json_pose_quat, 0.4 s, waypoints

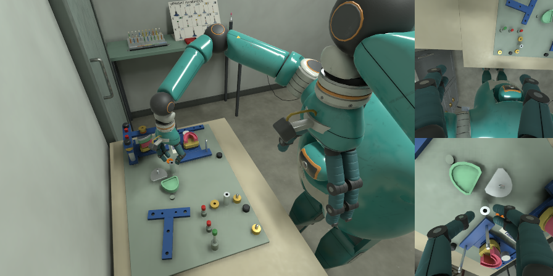R 524 -280 82, 0 0 -100, 69 -73 0, 32, tips 0 -25 145, 12 24 147, -12 24 146. L 343 146 406, 0 0 -100, 0 -100 0, 126, tips 0 75 145, 12 -74 147, -12 -74 147. Base. Camera 565 336 707, -21 -72 -66, -95 30 -2
{"right": {"position": [0.524, -0.280, 0.082], "rotation": [0.001, 0.929, 0.369, 0.001], "gripper": 0.032, "thumb": [0.000, -0.025, 0.145], "index": [0.012, 0.024, 0.147], "middle": [-0.012, 0.024, 0.146]}, "left": {"position": [0.343, 0.146, 0.406], "rotation": [0.001, 1.000, 0.001, 0.001], "gripper": 0.126, "thumb": [0.000, 0.075, 0.145], "index": [0.012, -0.074, 0.147], "middle": [-0.012, -0.074, 0.147]}, "base": [0.000, 0.000, 0.000]}

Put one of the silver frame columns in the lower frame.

{"right": {"position": [0.524, -0.280, 0.058], "rotation": [-0.003, 0.929, 0.369, 0.000], "gripper": 0.020, "thumb": [0.000, -0.017, 0.143], "index": [0.012, 0.017, 0.145], "middle": [-0.012, 0.017, 0.145]}, "left": {"position": [0.342, 0.146, 0.406]}}
